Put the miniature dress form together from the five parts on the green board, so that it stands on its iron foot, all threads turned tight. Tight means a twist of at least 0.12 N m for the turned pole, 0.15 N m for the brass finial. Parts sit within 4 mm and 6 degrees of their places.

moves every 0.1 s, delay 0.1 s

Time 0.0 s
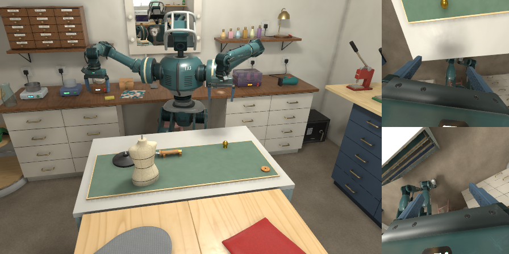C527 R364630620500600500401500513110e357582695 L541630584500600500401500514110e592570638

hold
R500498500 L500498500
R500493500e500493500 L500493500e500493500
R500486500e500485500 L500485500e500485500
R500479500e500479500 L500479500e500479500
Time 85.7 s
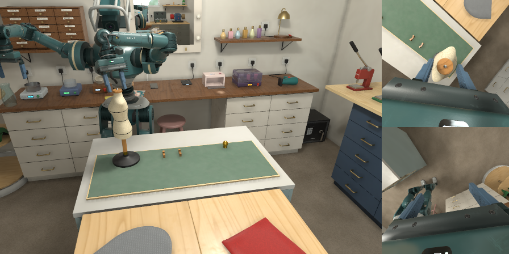C527 R274598578500600500400500508110e263550652 L423591514525591468421500439056e473552572

L506483502500498500500
L514480504500495501500
L525481506501490502500e511490510
L535484508502485502500e516486515
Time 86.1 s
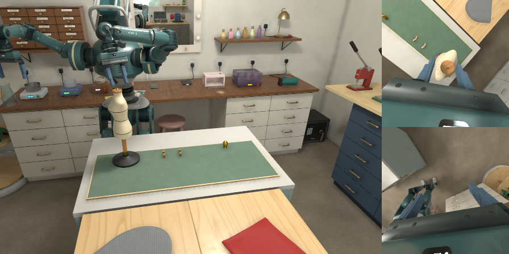C527 R274598578500600500400500508110e263550652 L427584515526592469424500435051e473550573

L544490511503481502500e521486519
L551496513503477503500e526491520
L554503514503476504500e528496521
L552508514502476504500e528499521
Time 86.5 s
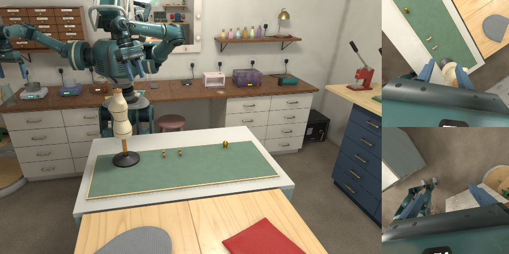C527 R274598578500600500400500508110e263550652 L447580520529594481447500415051e482545581

L549515513502476503500e527506518
L546521512502476503500e527513514
L544529511502475504500e528519513
L542534511501476504500e527520514
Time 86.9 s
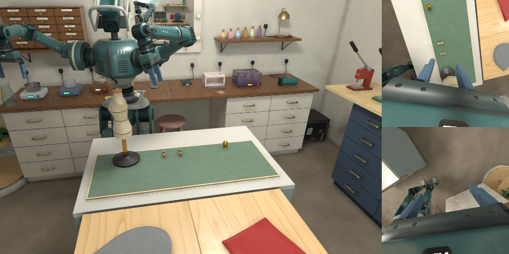C527 R274598578500600500400500508110e263551652 L468588526528596494480500402051e494547589

L540537511500476504500
L539537510500476504500
L539538510500476504500
L539538509499476504500
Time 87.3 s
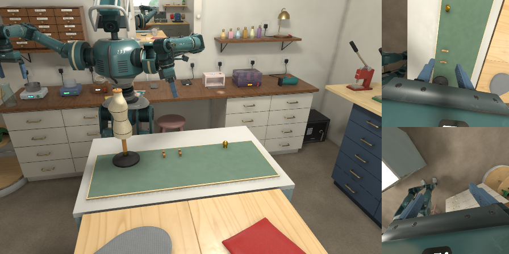C527 R274598578500600500400500508110e263551652 L485604531523597504516500401051e506557595

L539538510499476504500
L539537510498476504500
L539537509498476504500
L539537508498476503500
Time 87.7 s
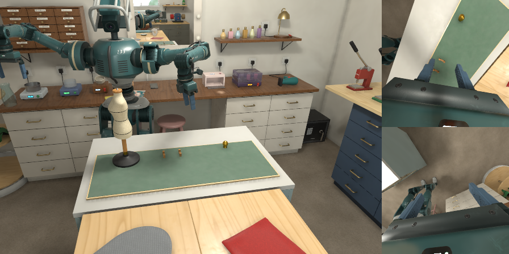C527 R274598578500600500400500508110e263551652 L500618535515599508546500411051e514567602

L539538508497476503500
L539538509497476503500
L540537509497476503500
L539537508496477502500
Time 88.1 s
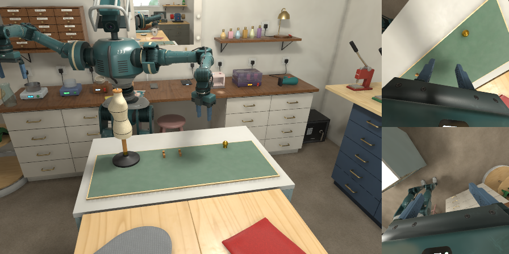C527 R274598578500600500400500508110e263551652 L519636539506599508577500437051e518575609

L539537508496477502500
L539537508496477502500
L537536507496478501500
L531534506496481501500
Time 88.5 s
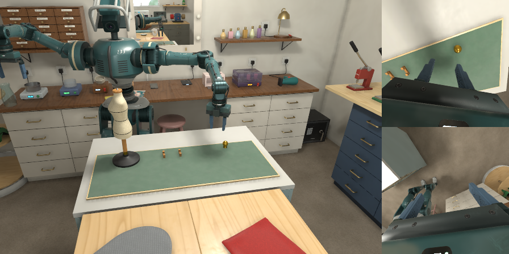C527 R274598578500600500400500508110e263550652 L536653543501600504594500467051e520581613

L523530504497486500500
L516524503498491500500
L509516501499495500500
L504510500
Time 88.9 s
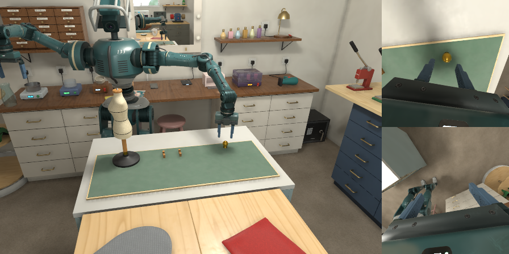C527 R274598578500600500400500508110e263550652 L545665545500600500599500486051e520584611

hold
L500501500
hold
hold
hold
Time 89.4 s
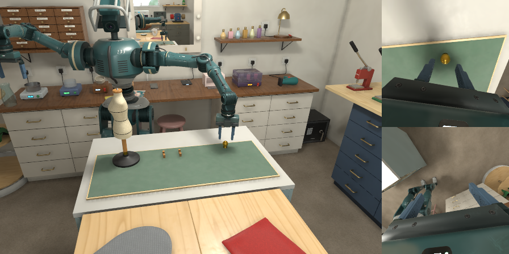C527 R274598578500600500400500508110e263550652 L545666544500600500599500486051e519584610

L500500500500499500500
hold
hold
L500504500500500500492
L500508501
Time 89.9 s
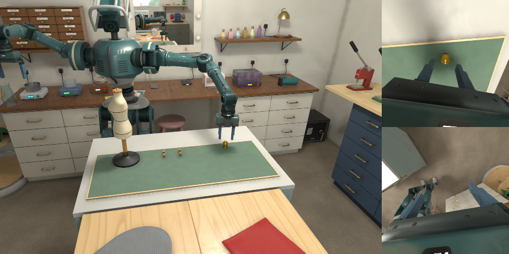C527 R274598578500600500400500508110e263550652 L545666544500600500599500487051e519584610

L499512501
L500515501500500500495
L500516501
L500514500
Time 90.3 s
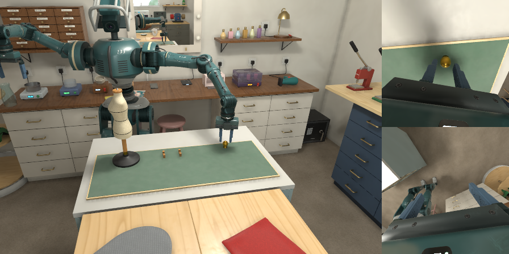C527 R274598578500600500400500508110e263550652 L545671545500600500599500487038e519586608

L499510500
L500506500
hold
hold
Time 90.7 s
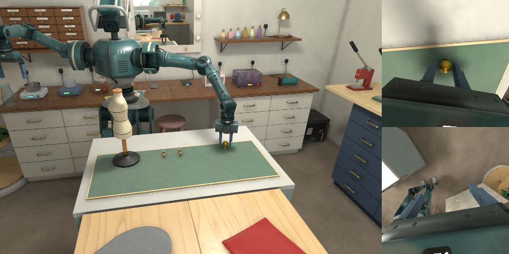C527 R274598578500600500400500508110e263550652 L545676545500600500599500487038e518587607

hold
L500500500500500500492
hold
hold
L500500500500500500492
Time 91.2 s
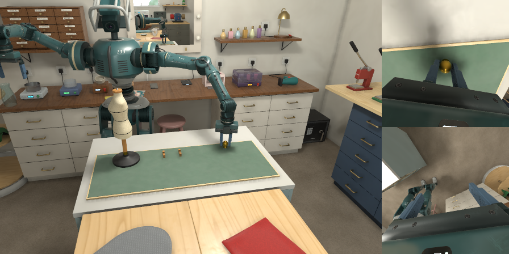C527 R274598578500600500400500508110e263550652 L545676545500600500599500487030e518587607

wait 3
L500500500500500500492
hold
hold
R507502499498497497500 L499495500500501500500
R515505497495494493500 L497489499
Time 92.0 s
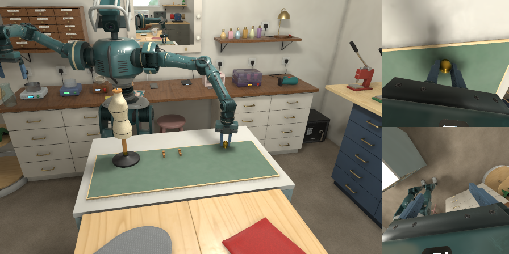C527 R274598578500600500400500508110e263550652 L545676545500600500599500487027e518587607

R527508495490489488500 L491482498500503500500
R537509493485485484500e486543509 L484477496500505500500
R544507492482482482500e490537513 L478474495500507500500
R547504492480481481500e498516518 L474473494500508500500
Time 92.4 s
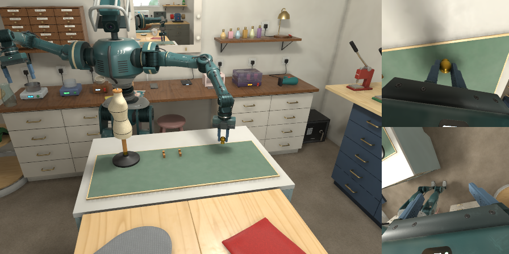C527 R287601576521597485403519488110e259562655 L540668544500600500598500481027e519585610

R552503491478481481500e501507520 L470472493500510500500
R555502489477482481500e500509513 L464471492500511501500
R558503484477484482500 L458468490501513501500
R558506479479487486500 L456467489501514500500
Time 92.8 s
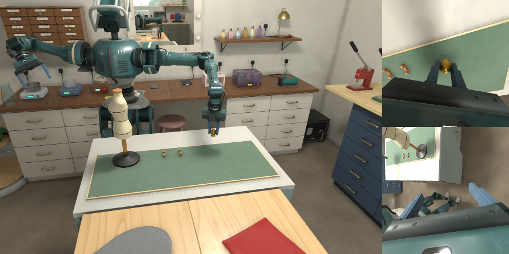C527 R307603573549581468416534458110e258569661 L529657541500600499595500469027e521583614

R558509475482490489500 L457468489500514500500
R559513471485493491500 L457468489500514500500
R558514469486495492500 L457468490500513500500
R558514468486495492500 L456467490500513501500
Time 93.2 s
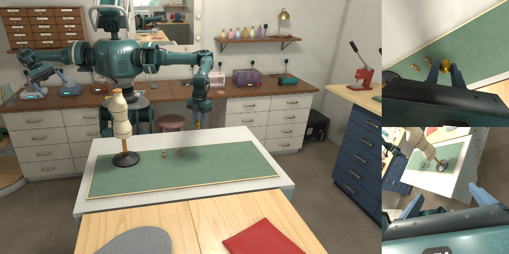C527 R332606563567561458430533436110e255584648 L510643536500600500586499450027e519579611

R559513468486496493500 L457467490501514501500
R560513468485496493500 L457467489501514500500
R559513468485497493500 L457468489500513500500e486483478
R558513469485497493500 L456468490500514501500e485481480
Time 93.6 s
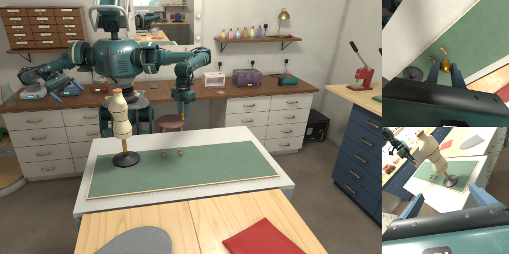C527 R358612550577544453439525425110e263610624 L492629532500600500575500433027e516575603

R557513469484498493500 L457467491500514500500e482480478
R557514469484498493500 L458467490500513500500
R557513469484499493500 L457467489500513500500
R553512470485499493500 L457468489500514501500
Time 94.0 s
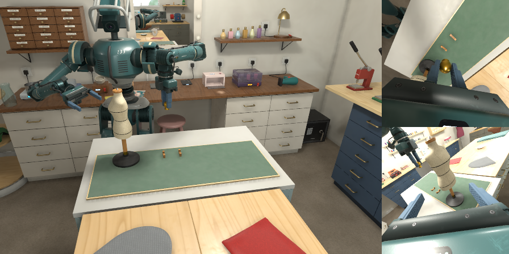C527 R386617536583521449446511416110e281627608 L471613526500600500558500419027e508566593

R546511474488500495500 L457467490500514501500
R536509479491500496500 L457467490500514500500
R526507484495500498500 L457467490500514500500e467480480
R514506489498501499500 L456467490500514500500e464479482
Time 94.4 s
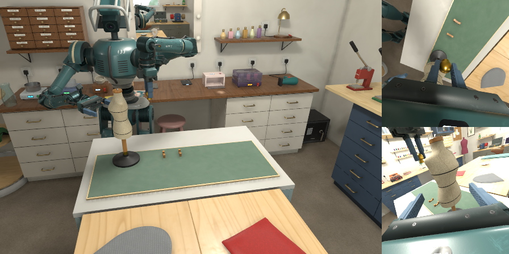C527 R405620526586506449448501414110e299635599 L452599522500600500540500408027e497559583

R506504494 L458468490499513500500
R501502497 L460471490499512500500
L465475492500511500500
L471482493500509500500
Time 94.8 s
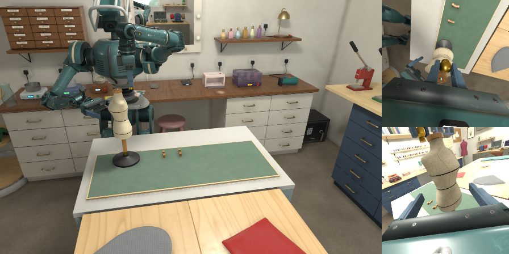C527 R408621524585505448448500415110e303636597 L435586518500600500522500402027e481552576

L479489495499507500500
L488494497
L495498498500502500500
hold
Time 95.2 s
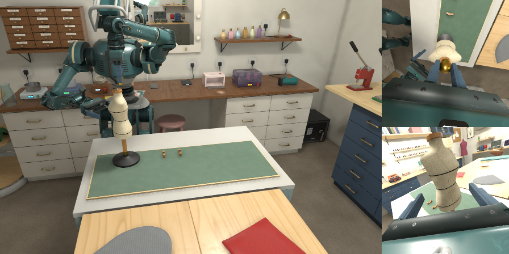C527 R408621524585505448448500415110e303636597 L427581516500600500513500401027e471549573

hold
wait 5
L499500500
hold
L497501500
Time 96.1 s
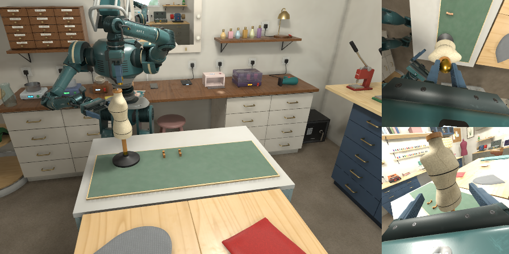C527 R408622524585505448448500415110e303636597 L427582515500600500512500401027e470549572

L496503499
L495503499
L496503499
L496503499
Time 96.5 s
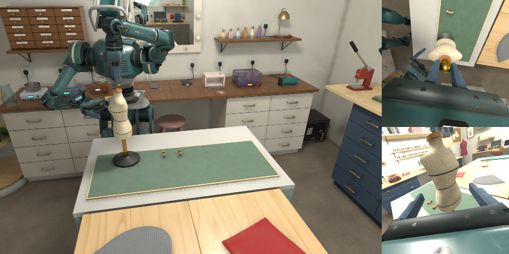C527 R408622524585505448448500415110e303636597 L425583515500600500512500401027e469550572

L496504499
L496504499
L497504500
L498504500
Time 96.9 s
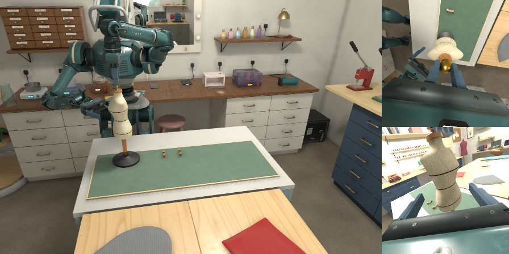C527 R408622524585505448448500415110e303636597 L423584515500600500512500401027e468550571

L500505500
L500506500
L500506500
L500505500
